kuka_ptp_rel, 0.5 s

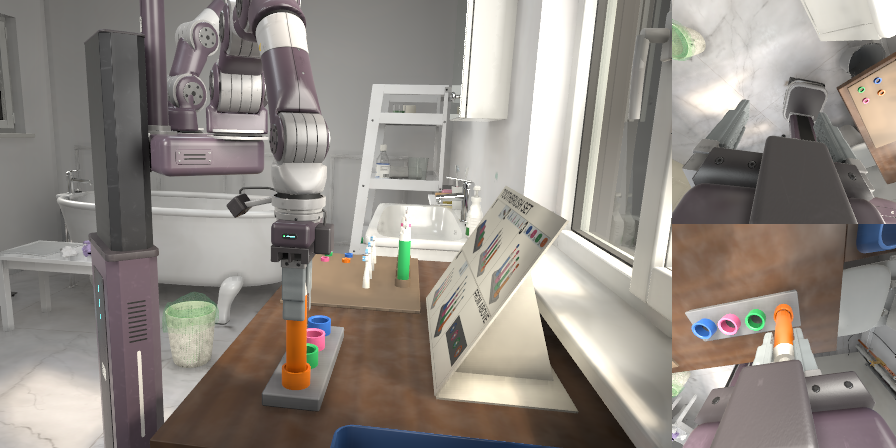R joints 104 54 19 71 0 36 -61, -53 -649 134, 0 1 -100, -68 -74 -1, 27. L joints 14 19 14 105 0 42 -15, 423 281 319, 0 0 -100, 0 -100 0, 94. Torso joints 833. Base. Camera -372 -1203 370, 56 81 -19, 83 -56 3

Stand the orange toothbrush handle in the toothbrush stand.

R: PTP_REL {A1 -0.01, A2 2.57, A3 0.30, A4 -1.57, A5 0.00, A6 -1.30, A7 0.01}
R: GRIP(21.4)
